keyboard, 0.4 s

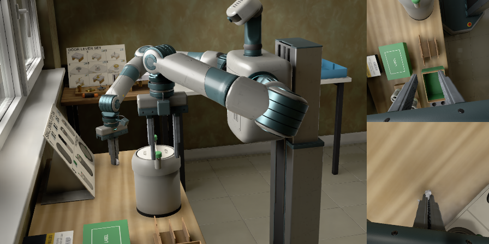R -325 789 1896, 0 100 0, -74 0 -67, 3. L -69 485 1208, -1 100 0, 99 1 15, 52. Base. Camera 804, -1 31 95, 100 4 0

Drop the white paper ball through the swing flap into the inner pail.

R> d2 r59 s4 q3 x2
